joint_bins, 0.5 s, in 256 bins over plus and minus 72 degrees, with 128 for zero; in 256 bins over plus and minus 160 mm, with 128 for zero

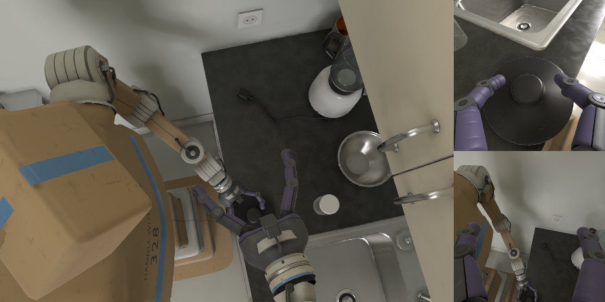R joints 116 38 -76 111 -31 37 -161, 288 11 702, -15 90 -40, 98 18 2, 126, tips 0 -74 146, 0 74 147. L joints 6 10 -53 71 -8 -8 98, 334 -33 61, 47 -69 -54, -83 -56 -1, 65, tips 0 42 146, 0 -41 147. Torso joints 737. Camera 248 -67 1252, 4 21 -98, 98 -20 -1

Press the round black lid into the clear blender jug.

128 128 128 128 128 128 128 255 128 128 128 128 128 128 129 127 128 123 128 132 127 123 128 127 128 128 129 128 128
